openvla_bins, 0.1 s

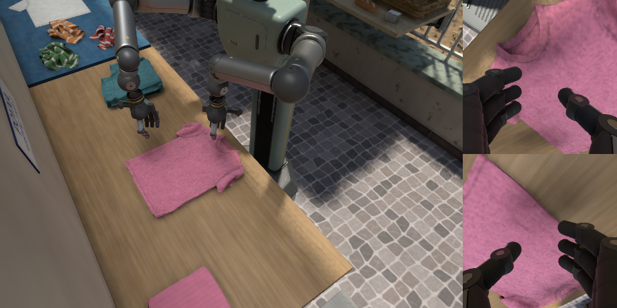R -328 -99 1286, 11 66 74, 17 -75 64, 42, tips 0 -31 145, 23 29 147, 0 29 147, -23 29 147. L -62 -93 1282, -7 61 79, -17 78 -61, 42, tips 0 31 145, 23 -29 147, 0 -29 147, -23 -29 147. Base. Camera 1898, -1 -64 -77

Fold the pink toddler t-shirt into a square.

124 136 124 128 118 121 85 128 128 128 128 128 128 128 128 128 128 128 128 126 125 134 127 122 117 85 128 128 128 128 128 128 128 128 128 128 128 128 128 128 128
